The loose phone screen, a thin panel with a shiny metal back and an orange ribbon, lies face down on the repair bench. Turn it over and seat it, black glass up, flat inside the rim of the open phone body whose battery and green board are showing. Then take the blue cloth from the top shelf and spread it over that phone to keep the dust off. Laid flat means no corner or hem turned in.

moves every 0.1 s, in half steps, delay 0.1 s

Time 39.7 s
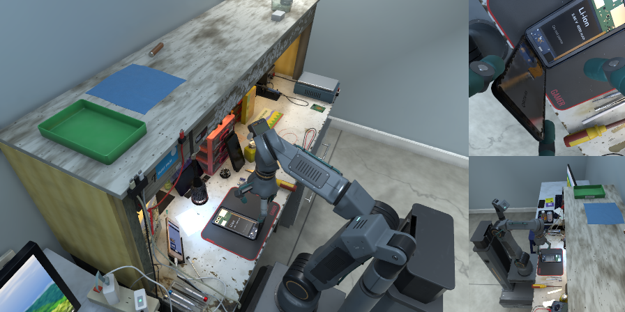C543 R528698405496600502490498600081t500450647i539523646m457525647e591656359

R440510528510500522500
R440514528510500522500
R441522526510500522500
R444526526509500521500
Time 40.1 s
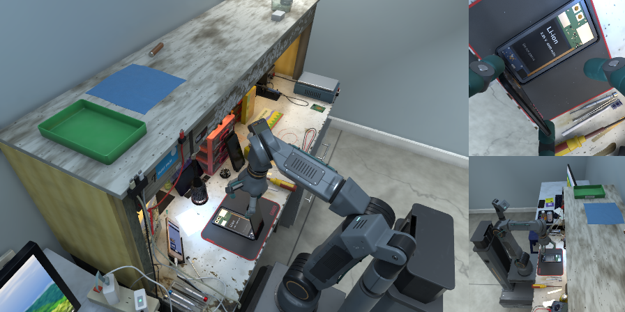C543 R519700410485599507491492599081t500450647i539523646m457525647e589656361

R449530523507500519500
R458530519507500516500
R467526514505500512500
R478518510505500510500
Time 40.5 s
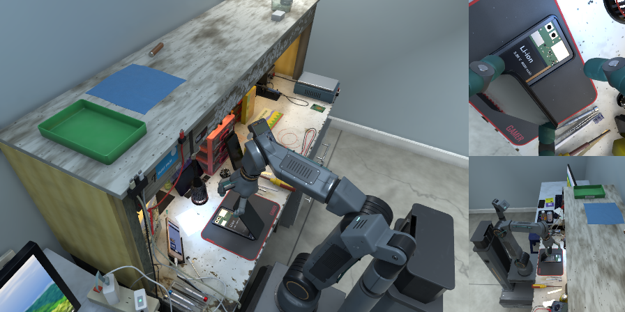C543 R511703413477597511492487599081t500450647i539523646m457525647e588656362

R486510507
Rm504498500
hold
hold
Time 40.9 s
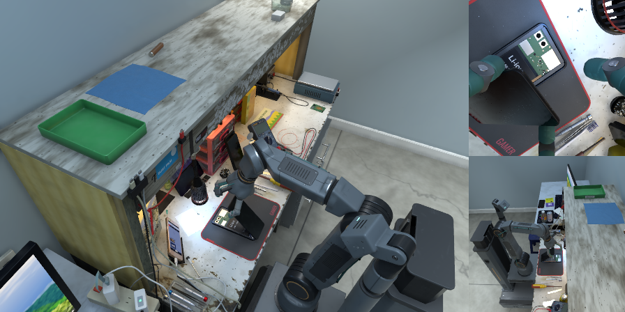C543 R507706415472595513493485599081t500450647i539523646m457525647e588656362

hold
R495506503
R489512507m502496500
R480524512500502500500
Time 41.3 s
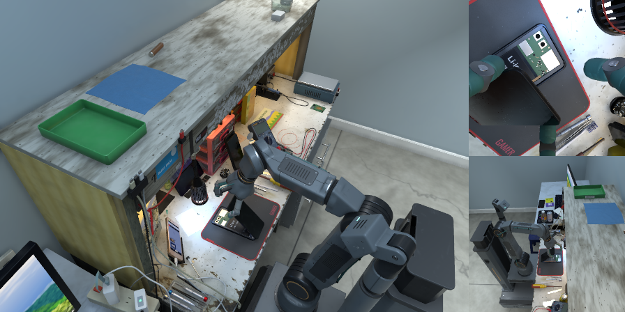C543 R507706415472595513493484598080t500450647i539523646m458526647e588656362

R473532514
R471538515
R473540514499502502500
R474542512
